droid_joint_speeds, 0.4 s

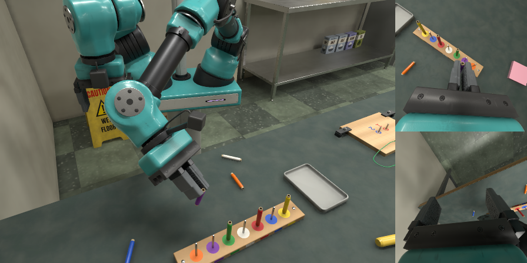R joints -12 23 112 -25 53 29, 553 -236 183, 0 0 -100, 0 100 0, 94. L joints -31 68 68 -75 68 -65, 803 -71 123, 54 54 -65, 69 -72 -2, 8. Camera 1130 -121 485, -80 13 -58, 17 98 -1

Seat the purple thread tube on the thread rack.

[0.00, 0.00, 0.00, 0.00, 0.00, 0.00, 0.00, -0.01, 0.07, -0.03, -0.18, 0.08, 0.13, 1.00]
